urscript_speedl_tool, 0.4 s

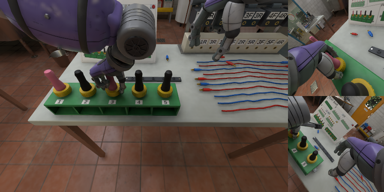R 151 135 267, 0 100 0, -37 0 93, 59, tips 15 10 124, 24 84 125, 6 84 125, -10 40 66. L -107 277 269, -1 100 1, 94 1 -35, 49, tips 15 -14 124, 24 -78 125, 6 -78 125, -10 -40 66. Base. Head 0 50. Camera 1171, 0 77 64, 100 0 0

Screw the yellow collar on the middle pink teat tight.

speedl(in_tool([0.000, 0.000, 0.000, 0.00, 0.00, 0.00]), a=5) # right
rq_move(96) # right
set_thumb([0.000, 0.000, 0.000]) # right
set_index([0.000, 0.000, 0.000]) # right
set_middle([0.000, 0.000, 0.000]) # right
set_ring([0.000, 0.000, 0.000]) # right
speedl(in_tool([0.000, 0.000, 0.000, -0.01, -0.02, 0.46]), a=5) # left
rq_move(175) # left
set_thumb([0.003, -0.049, -0.010]) # left
set_index([-0.002, 0.024, -0.003]) # left
set_middle([-0.003, 0.024, -0.006]) # left
set_ring([0.000, 0.000, -0.007]) # left
set_base([0.000, 0.000, 0.000])
set_head([0.00, 0.00])
